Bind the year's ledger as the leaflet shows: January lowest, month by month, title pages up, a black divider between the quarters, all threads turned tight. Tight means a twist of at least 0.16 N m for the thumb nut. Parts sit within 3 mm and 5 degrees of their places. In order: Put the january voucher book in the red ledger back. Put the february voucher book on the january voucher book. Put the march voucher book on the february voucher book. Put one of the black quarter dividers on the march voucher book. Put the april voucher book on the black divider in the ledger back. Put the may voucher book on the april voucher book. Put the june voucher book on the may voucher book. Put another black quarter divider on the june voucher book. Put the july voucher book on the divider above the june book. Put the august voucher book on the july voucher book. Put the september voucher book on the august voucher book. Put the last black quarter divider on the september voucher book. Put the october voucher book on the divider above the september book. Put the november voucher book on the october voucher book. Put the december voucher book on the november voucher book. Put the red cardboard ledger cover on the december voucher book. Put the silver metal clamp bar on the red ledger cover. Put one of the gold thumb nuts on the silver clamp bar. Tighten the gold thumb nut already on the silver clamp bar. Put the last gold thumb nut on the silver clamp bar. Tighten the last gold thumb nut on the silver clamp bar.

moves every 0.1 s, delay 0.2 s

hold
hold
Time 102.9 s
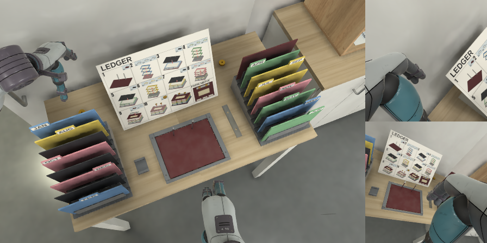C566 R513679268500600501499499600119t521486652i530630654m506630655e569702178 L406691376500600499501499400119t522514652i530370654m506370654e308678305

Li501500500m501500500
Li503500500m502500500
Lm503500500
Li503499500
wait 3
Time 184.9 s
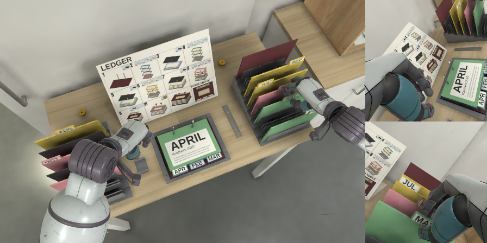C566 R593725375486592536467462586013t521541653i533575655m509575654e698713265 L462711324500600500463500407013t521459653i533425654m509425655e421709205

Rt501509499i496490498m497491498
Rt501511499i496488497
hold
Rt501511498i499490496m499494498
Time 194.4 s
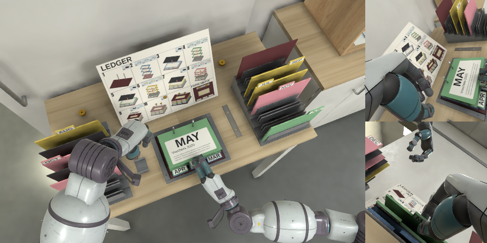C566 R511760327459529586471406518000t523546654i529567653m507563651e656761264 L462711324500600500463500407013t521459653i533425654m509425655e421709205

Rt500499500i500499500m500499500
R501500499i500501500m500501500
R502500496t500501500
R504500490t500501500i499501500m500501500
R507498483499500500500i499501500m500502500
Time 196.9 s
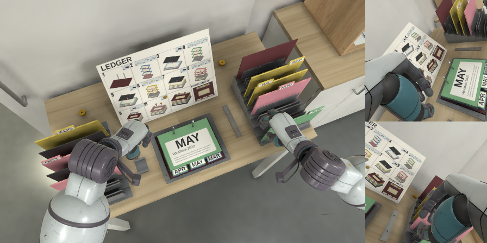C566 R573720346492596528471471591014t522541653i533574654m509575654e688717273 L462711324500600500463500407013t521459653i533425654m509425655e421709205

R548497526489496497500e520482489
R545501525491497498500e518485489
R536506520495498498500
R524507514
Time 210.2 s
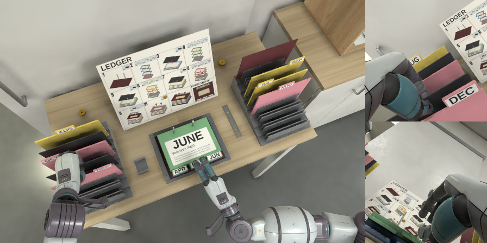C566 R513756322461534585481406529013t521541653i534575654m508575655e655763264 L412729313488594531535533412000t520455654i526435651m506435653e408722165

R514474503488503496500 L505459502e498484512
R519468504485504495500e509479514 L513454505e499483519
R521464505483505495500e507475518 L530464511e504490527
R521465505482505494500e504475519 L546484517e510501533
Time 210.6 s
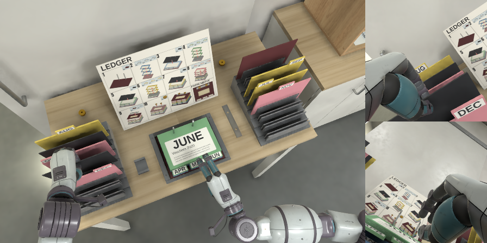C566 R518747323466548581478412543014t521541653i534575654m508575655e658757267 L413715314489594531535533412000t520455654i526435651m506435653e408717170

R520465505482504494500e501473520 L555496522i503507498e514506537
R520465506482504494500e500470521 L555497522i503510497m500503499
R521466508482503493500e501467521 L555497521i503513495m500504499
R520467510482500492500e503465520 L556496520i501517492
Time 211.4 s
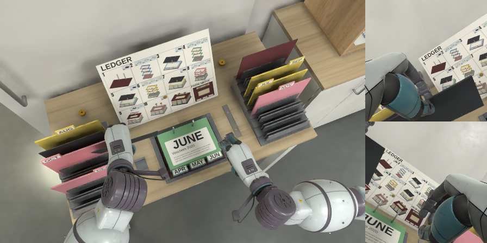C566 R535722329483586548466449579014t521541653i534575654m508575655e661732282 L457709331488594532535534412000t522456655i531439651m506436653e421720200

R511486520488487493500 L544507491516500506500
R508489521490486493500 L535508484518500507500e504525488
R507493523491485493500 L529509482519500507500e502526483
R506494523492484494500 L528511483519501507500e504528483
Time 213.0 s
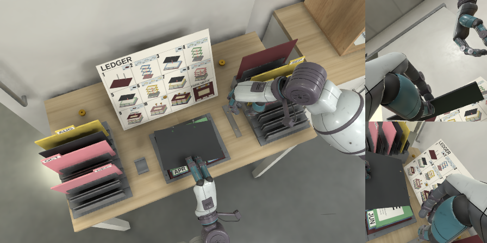C566 R546711357500600500410500543014t521541653i534575654m509575655e655706293 L506736319465519592507598482000t521458655i531441650m505436653e442764186

L507512500
L501505500502500501500
hold
hold
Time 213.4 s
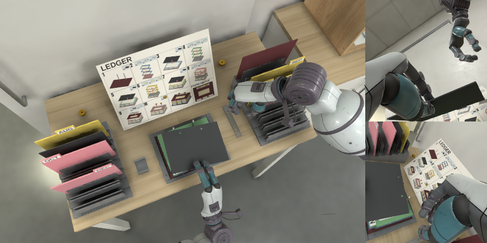C566 R546711357500600500410500543014t521541653i534575654m509575655e655706293 L511743318464505593501600495000t521458655i531441650m505436653e448770186

hold
hold
Lt502482494i498498500m501497499
L500500500t504474490i498497500m502494499
Lt504471488i498497499m502493499
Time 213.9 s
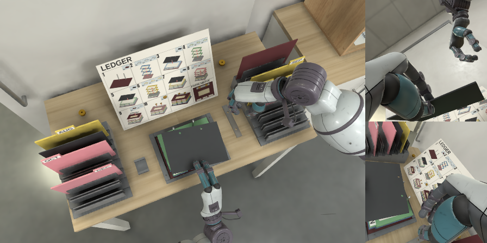C566 R546711357500600500410500543014t521541653i534575654m509575655e655706293 L511743318464505593501600495000t521457655i531440650m506435653e448770186

Lt505469486i498503497m501498498
Lt506470485i500513494m500505498
Lt506473487m499512498
hold
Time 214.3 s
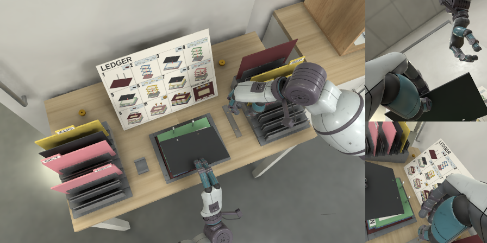C566 R546711357500600500410500543014t521541653i534575654m509575655e655706293 L511743318464505593501600495000t521446651i528429652m507426653e448770186

Lt500502501i501512497m499510498
Lt499502502i502512498m499513496
Lt499501502m500514495
Lt499495500i500514495m501514494
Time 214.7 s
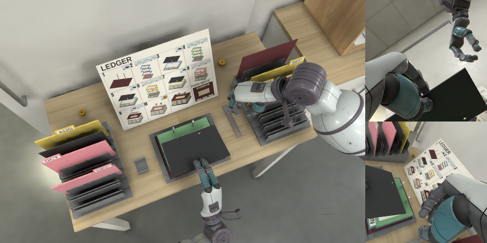C566 R546711357500600500410500543014t521541653i534575654m509575655e655706293 L511743318464505593501600495000t522452653i530432653m506433654e448770186

Lt501488497i498517492m502510494
Lt502481493i498517491m501504495
L500500500502502502500
L501501501504504504500
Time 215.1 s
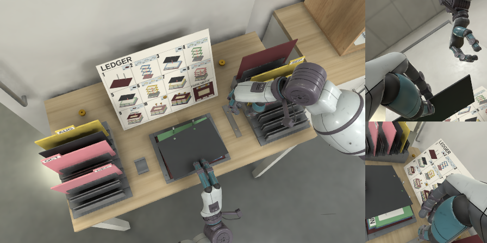C566 R546711357500600500410500543014t521541653i534575654m509575655e655706293 L511743318464505593501600495000t521457655i531439651m506439652e448770186

L500501501505504505500t501483494i498500499m500495502
L500501501505504505500t503475490i498498499m500494503
Lt505469487i499498499m501493504
Lt506466485i497502498m501498502
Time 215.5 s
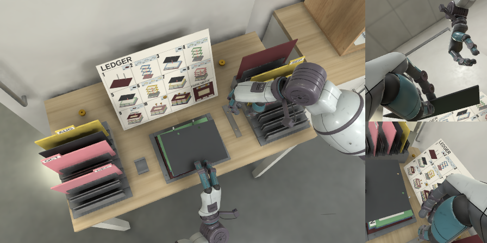C566 R546711357500600500410500543014t521541653i534575654m509575655e655706293 L511743319469497595495600501000t521454653i535438650m506431653e445767185

Li495510495m501507498
Lt505473488i494514494m500513495
hold
L500501500502501498500
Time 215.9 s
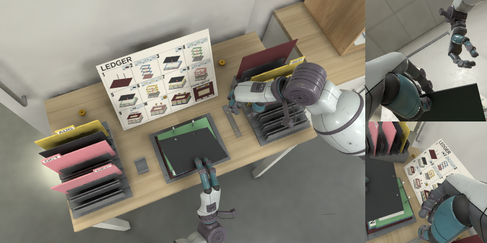C566 R546711357500600500410500543014t521541653i534575654m509575655e655706293 L512743319470496595494600502000t521446651i535431652m507425657e445767185

L500502500504502495500t500501500i495512496
L499504500507503491500t500501501i495511497
L499504500510503488500i496512496
L499505500511504487500t504493499i497514494e515509507
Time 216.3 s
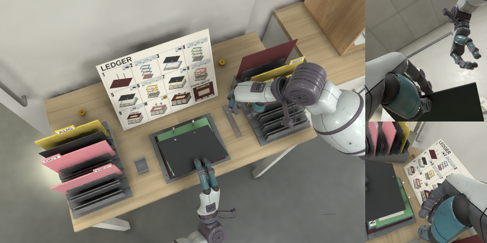C566 R546711357500600500410500543014t521541653i534575654m509575655e655706293 L511743319472493596501600508000t519452653i532434652m506431655e447769186

L499505500510504487500t506487497i498516492m500506497e514507507
L499504500508502489500t508481494i499517491m500507497e512506506
L499503500506501492500e511506504
hold
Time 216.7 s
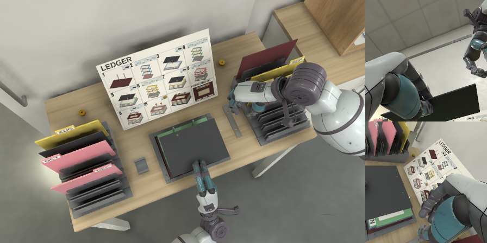C566 R546711357500600500410500543014t521541653i534575654m509575655e655706293 L511745319475485596518596520000t519455654i528438651m506434654e451771188

Lt507486495i502503498m500506497
Lt509479492i502504497
Lt511473489
L500499500499500500500t511469487i502510495
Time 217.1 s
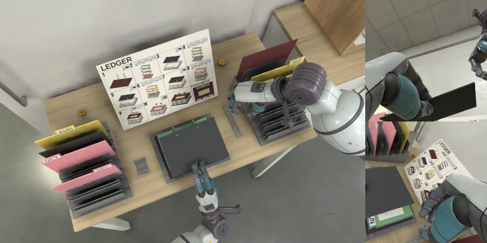C566 R546711357500600500410500543014t521541653i534575654m509575655e655706293 L511745319475483595522595523000t519455654i527437651m506435653e454773189

L500498500497500500500t511469486i502516492
L500497501493500501500t510471488i501516493
L500495502488500502500
L500492502485500502500
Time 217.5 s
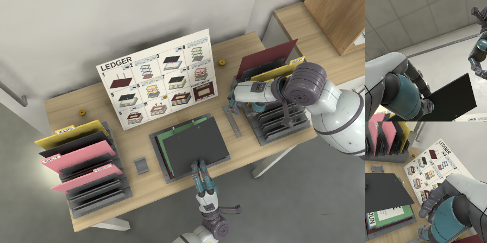C566 R546711357500600500410500543014t521541653i534575654m509575655e655706293 L511745319475487596522596519000t523452653i531434651m506435653e453772188

L501491501484500503500
L501492501484500503500
L501494501486500502500e490492498
L501496501490501501500e492493501
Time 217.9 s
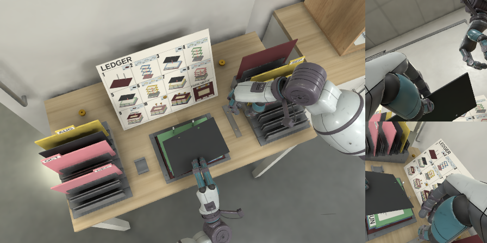C566 R546711357500600500410500543014t521541653i534575654m509575655e655706293 L511743320474508596519598497000t523452653i529434652m505435653e448770185

hold
L500499500
hold
hold
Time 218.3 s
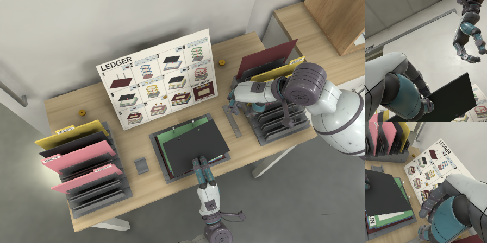C566 R546711357500600500410500543014t521541653i534575654m509575655e655707293 L511742320475516595518598488000t523452653i529434652m505435653e446769185

L500502499501500504500
L500503499503501508500
L500504498504501512500
L500504497505502515500
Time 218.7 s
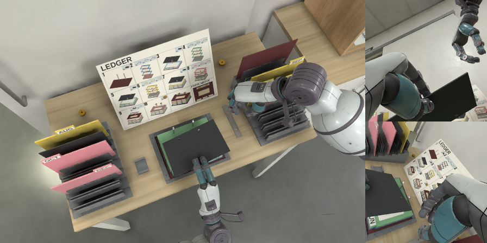C566 R546711357500600500410500543014t521541653i534575654m509575655e655706293 L511743320474514596513599489000t523452653i529434652m505435653e445768185

L500504497505502514500
L499503499504501510500
hold
L500500500
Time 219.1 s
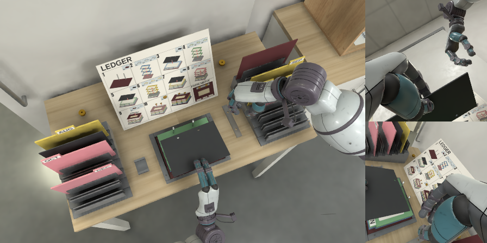C566 R546711357500600500410500543014t521541653i534575654m509575655e655706293 L511744319474503597494600496000t523452653i529434652m505435653e441765184

hold
hold
L498500506
L496501512e500495508
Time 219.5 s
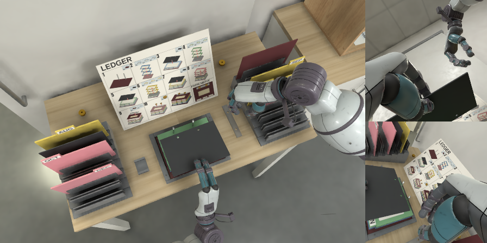C566 R546711357500600500410500543014t521541653i534575654m509575655e655706293 L511744319475502597493600496000t523452653i529434652m505435653e441765184

L493501519500500501500
L492501523
L493501521
L495501515
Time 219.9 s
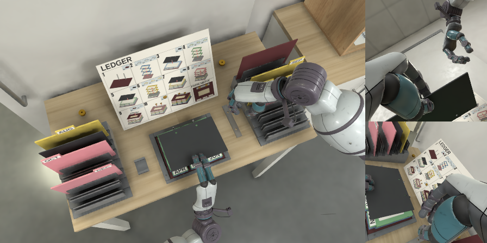C566 R546711357500600500410500543014t521541653i534575654m509575655e655706293 L509744326474502597493600496000t523452653i529434652m505435653e442763188

L497504507
L499507502
L500509499
L500510500
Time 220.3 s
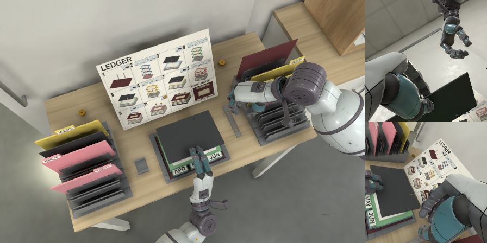C566 R546711357500600500410500543014t521541653i534575654m509575655e655706293 L507745330475502597493600496000t523452653i529434652m505435653e443763189

L500510500
L500510500
L500509500e501500501
L500508500e501500502
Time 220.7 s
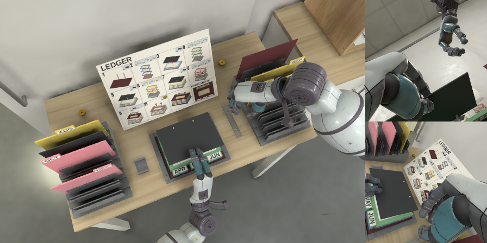C566 R546711357500600500410500543014t521541653i534575654m509575655e655706293 L507750330475502597493600496000t523452653i529434652m505435653e444764189

hold
hold
hold
L500500500
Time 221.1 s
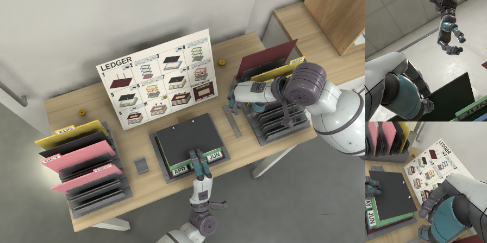C566 R546711357500600500410500543014t521541653i534575654m509575655e655706293 L507752330474502597493600496000t523451653i529434652m505435653e444765189

R501500501 L500501500
R504499504500503500500 L500504500
R508498509501507501500 L500506500
R513497515502512501500 L500507500500500499500
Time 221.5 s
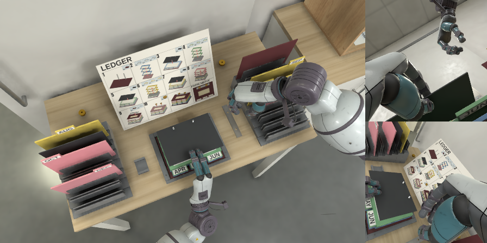C566 R546711357500600500410500544014t521541653i534575654m509575655e655706293 L507752330474502597493600496000t523452653i529434652m505435653e444765189

R518497520502516501500 L501506500499500499500
R520496522502517502500 L500505501495500498500
R520496523503518502500 L499503502491500497500
R520496524503518502500 L499502502488500496500
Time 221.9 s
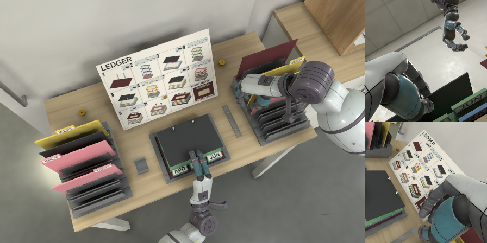C566 R553710365498600502421497561014t521541653i534575654m509575655e659706292 L507755330475505597494600493000t523452653i529434652m505435653e445766188

R520495524503518502500 L500502501488500495500e495498497
R521495524503518501500e508494498 L500502500490500496500
R522496525503518501500e506493499 L500501500493500497500
R523495526503517501500e504495499 L500501500496500499500
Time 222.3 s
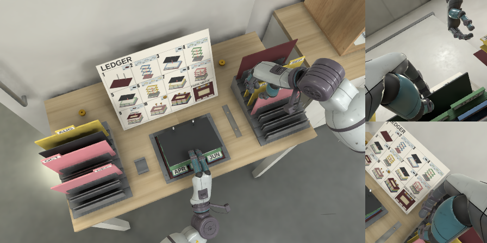C566 R560708374496600506437493577014t521541653i534575654m509575655e662705291 L507757331475521595500598479000t523451653i529434652m505435653e444765187

R522495525503516502500e503497499
R518496520503513501500e502497500
R513497515502510501500
R506499508501505500500
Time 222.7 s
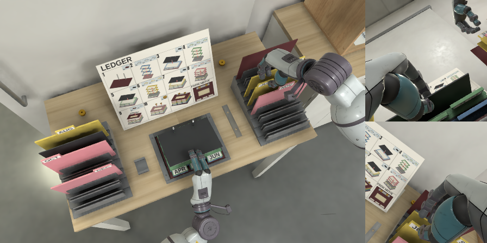C566 R570706385495599510459489591014t521541653i534575654m509575655e664703290 L507757331475526594502597474000t523452653i529434651m505435653e443764187

hold
hold
R500500499
hold
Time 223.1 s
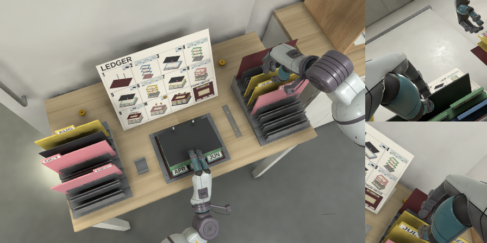C566 R571706387496599511463488592014t521541653i534575654m509575655e663702290 L507757331475526594502597474000t523452653i529434651m505435653e443765187

hold
R500507500501501501500 Lt501498500i501503499m500503499
R500515499 L500500499t501500500i500501500m500501500
R501520499501500501500 L500500498t500500499i500499500m500499500
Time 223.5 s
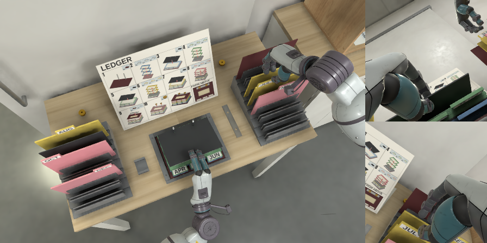C566 R571706387495599512464488592014t521541653i534575654m509575655e664703290 L507757331475526594502597474000t523452653i529434651m505435653e443765187

R501519500501500501500 L501500496t500499499
R501517500501500501500 L504500489t500499499i500499500m500498500
R500514499 L507499482i499499500m500498500
R500512499 L508499479t500501500i499497500m499497500
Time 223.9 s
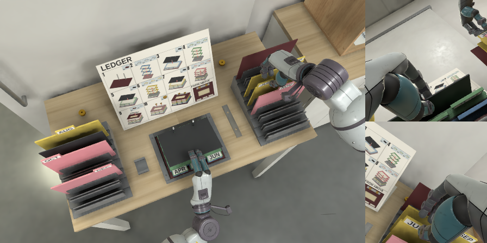C566 R572714387494599513464486592014t521541653i534575654m509575655e666707288 L508758329476526593502597474001t522455653i529432652m505434654e443765186

R500510499 L507499481t500502500
R500507500 L505500488t500503500i501498500m500497500e498501495
Lt500503500i503496501m502496500e499499499
Lt499502500i503495502m503496500
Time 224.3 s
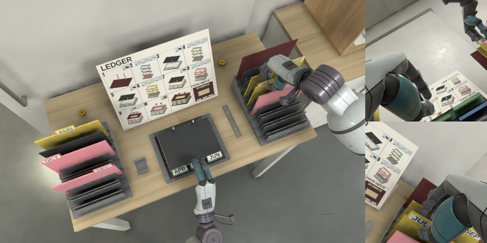C566 R572718387494599513464486592014t521541653i534575654m509575655e667710287 L511757321476526593502597474005t522456653i528430652m505431654e442767181

Li503496502m503496500
Rt501509500i496489498m498491498 Li503498502m502498501
Rt501511499 Li502500501
Rt501510499i497490498m498492498 Lm501499501
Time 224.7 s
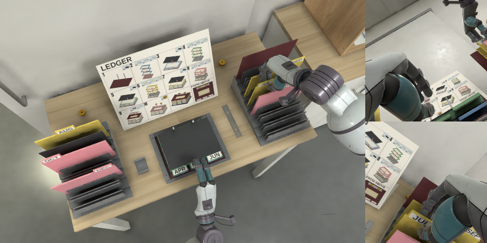C566 R572718387494599513464486592011t522542653i533573654m508573654e667709287 L511757321476526594502597474012t522458653i532425654m508426654e442766182

Rt501510498i499492497m499496499
Rt502516496i499487495m499494498
Rt503521493i499483493m500492497
Rt504526490i499483492m500490495
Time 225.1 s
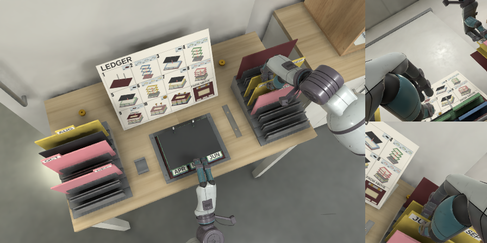C566 R572718387494599513464486592001t522546654i530567653m506568654e667709287 L511757321476526594502597474012t521458653i533425655m509425655e442766182

Rt504530488i499483492m501489494
Rt505532486i498483492m502488493
hold
hold
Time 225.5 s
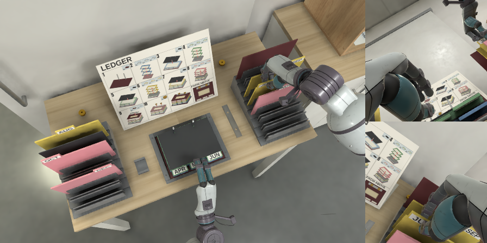C566 R572718387494599513464486592000t522547654i530566653m505567653e667709287 L511757321476526594502597474012t521458653i533425655m509425655e442766182

R501489500 L496494498496499498500
R500476500e498487504 L493486496492498497500
R495459498 L488475492488496495500e488488500
R487454495 L485469490485495494500e485483504
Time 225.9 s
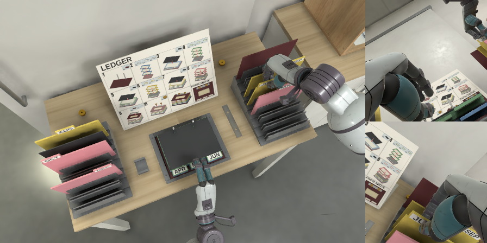C566 R572716387494599513464486592000t521548653i526567653m507567653e667709288 L510756321475529592504596471012t521458653i533425655m509425655e442766181

R470465489 L483465489483495493500e485480507
R455485483 L483466490482496493500e486479511
R446498480 L483467491481496493500e487477515
R445500479 L483467491481495493500e489474519
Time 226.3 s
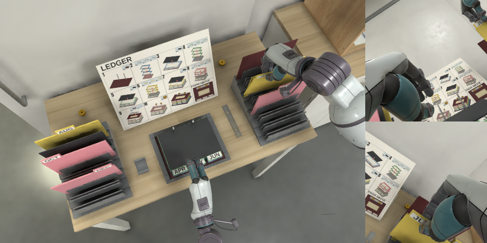C566 R561701383494599513464486592000t522548653i526567653m507566653e658701293 L502743316473553580516585449012t521458653i533425655m509425655e435758183

R445499479 L482466491481496493500e489471520
R446500478 L481467492481497494500e488469520
R446500477501500500500 L480469495481500495500e486467518
R447499476502500500500 L478471498481502495500e485465514
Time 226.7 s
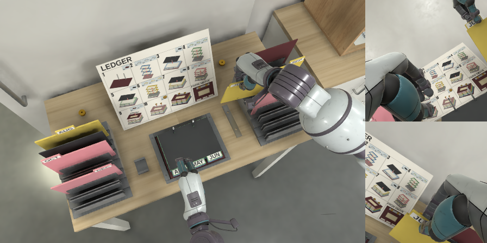C566 R538701374494599513464486592000t522548653i526567653m507566653e644701297 L495730312476575562526567430012t521458653i533425655m509425655e430747191

R453502470507500502500 L477474502481505496500
R462504464512499504500 L476477504482508497500
R478507461515499505500 L477482507484512498500
R490507462517499506500 L478486509486514498500
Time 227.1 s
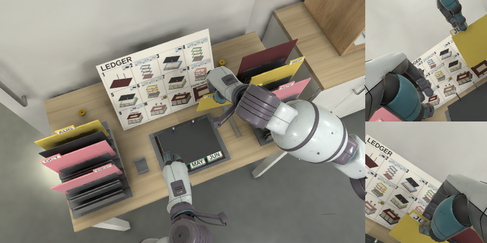C566 R519702362491597522465476591000t522548653i526567653m507566653e634704298 L486720311484590542524544414012t521458653i533425655m509425655e424733195

R495508464518498507500e521523491 L479490512487515499500
R496510464518498507500e520522491 L479493513488516499500
R495511465518498507500e516524490 L479494514489517499500
R495513466518499506500e512526490 L479495514490517499500
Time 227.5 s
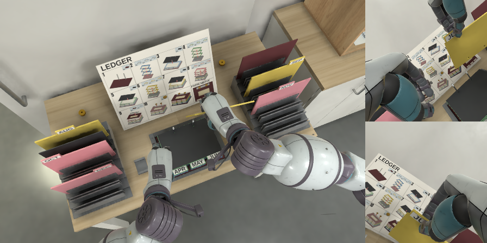C566 R515704350483589542466454582000t522548653i526567653m507565653e639711296 L478716314491596528508528404012t521458653i533425655m509425655e420725195

R494514468518499506500e509527489 L478494515490516499500
R494517469518499506500e507529488 L479495515490516499500
R494520471518499507500e505531487 L479495515489516500500
R493523472519499506500e504532486 L481496514490515500500
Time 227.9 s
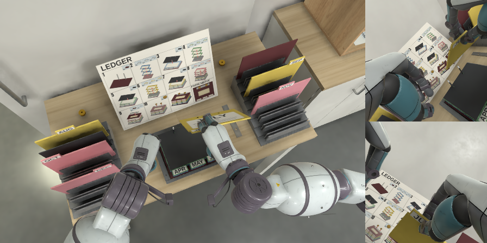C566 R512709335473571565471429565000t522548653i526568653m507565652e645725290 L469713320498599512482512402012t521458653i533425655m509425655e418715198

R493525474519499506500e502533485 L485496511492512500500
R492527476519499506500e500534483 L489496507495509500500
R491530477519499506500e498534482 L494499503497505500500
R490531478519499506500e496532482
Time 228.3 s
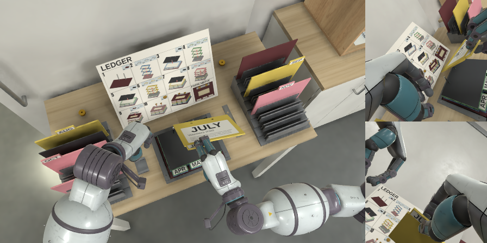C566 R509718325467549581478413544000t522548653i526568653m507565652e646738284 L463712324500600501464500407012t521458653i533425655m509425655e421710205

R490533479519499506500e494530483
R490535480519499506500e492528484
R490535481519500506500e490525485
R490533482518500506500e487522487
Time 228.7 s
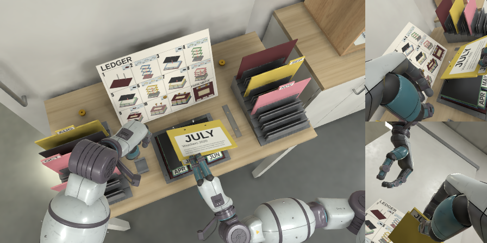C566 R505730316462523590486403519000t523548653i526569654m507564652e644751277 L462711324500600500463500407012t521458653i533425655m509425655e421710205

R492526486515499505500e488516491
R494519490511499503500e491511494
R497509497506500501500e495504498
R499504500
